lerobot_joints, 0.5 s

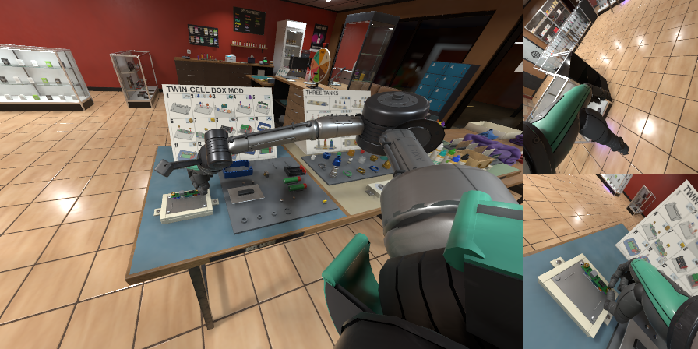R joints 121 58 -120 118 56 -59 75, 535 -195 38, 5 0 -100, 100 -4 5, 0, tips 17 36 106, 20 55 108, 6 44 72, -10 41 65, -22 40 58. L joints 109 68 -61 106 69 -112 58, 477 360 297, 0 0 -100, -85 -53 0, 96, tips 15 12 123, 21 -106 124, 4 -106 125, -13 -107 122, -28 -104 102. Torso joints 233. Base. Head -40 30. Camera 130 -58 400, 59 -56 -59, -64 -76 9
{"right_j1.pos": 121.0, "right_j2.pos": 57.9, "right_j3.pos": -120.0, "right_j4.pos": 118.2, "right_j5.pos": 56.1, "right_j6.pos": -58.6, "right_j7.pos": 75.1, "right_grip.pos": 0, "right_thumb_x.pos": 16.5, "right_thumb_y.pos": 35.9, "right_thumb_z.pos": 106.3, "right_index_x.pos": 19.5, "right_index_y.pos": 55.4, "right_index_z.pos": 108.1, "right_middle_x.pos": 6.4, "right_middle_y.pos": 44.4, "right_middle_z.pos": 72.4, "right_ring_x.pos": -10.2, "right_ring_y.pos": 40.9, "right_ring_z.pos": 64.7, "right_little_x.pos": -21.9, "right_little_y.pos": 40.1, "right_little_z.pos": 58.5, "left_j1.pos": 109.2, "left_j2.pos": 67.7, "left_j3.pos": -60.7, "left_j4.pos": 106.1, "left_j5.pos": 68.7, "left_j6.pos": -111.5, "left_j7.pos": 57.8, "left_grip.pos": 100, "left_thumb_x.pos": 15.1, "left_thumb_y.pos": 12.0, "left_thumb_z.pos": 123.1, "left_index_x.pos": 21.1, "left_index_y.pos": -105.7, "left_index_z.pos": 124.2, "left_middle_x.pos": 4.0, "left_middle_y.pos": -106.2, "left_middle_z.pos": 125.3, "left_ring_x.pos": -12.5, "left_ring_y.pos": -106.9, "left_ring_z.pos": 121.5, "left_little_x.pos": -28.1, "left_little_y.pos": -104.4, "left_little_z.pos": 102.2, "t1.pos": 233.0, "forward.pos": 0.0, "left.pos": 0.0, "turn_left.pos": 0.0, "pan.pos": -40.3, "tilt.pos": 29.9}

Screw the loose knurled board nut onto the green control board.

{"right_j1.pos": 121.0, "right_j2.pos": 58.0, "right_j3.pos": -120.1, "right_j4.pos": 118.3, "right_j5.pos": 56.1, "right_j6.pos": -58.6, "right_j7.pos": 75.2, "right_grip.pos": 4, "right_thumb_x.pos": 17.2, "right_thumb_y.pos": 32.9, "right_thumb_z.pos": 105.1, "right_index_x.pos": 18.7, "right_index_y.pos": 59.9, "right_index_z.pos": 106.9, "right_middle_x.pos": 6.4, "right_middle_y.pos": 44.3, "right_middle_z.pos": 71.8, "right_ring_x.pos": -10.2, "right_ring_y.pos": 40.9, "right_ring_z.pos": 64.1, "right_little_x.pos": -21.7, "right_little_y.pos": 40.1, "right_little_z.pos": 58.6, "left_j1.pos": 109.2, "left_j2.pos": 67.7, "left_j3.pos": -60.7, "left_j4.pos": 106.1, "left_j5.pos": 68.7, "left_j6.pos": -111.5, "left_j7.pos": 57.8, "left_grip.pos": 100, "left_thumb_x.pos": 15.1, "left_thumb_y.pos": 12.0, "left_thumb_z.pos": 123.1, "left_index_x.pos": 21.1, "left_index_y.pos": -105.7, "left_index_z.pos": 124.2, "left_middle_x.pos": 4.0, "left_middle_y.pos": -106.2, "left_middle_z.pos": 125.3, "left_ring_x.pos": -12.5, "left_ring_y.pos": -106.9, "left_ring_z.pos": 121.5, "left_little_x.pos": -28.1, "left_little_y.pos": -104.4, "left_little_z.pos": 102.2, "t1.pos": 233.0, "forward.pos": 0.0, "left.pos": 0.0, "turn_left.pos": 0.0, "pan.pos": -40.3, "tilt.pos": 29.9}
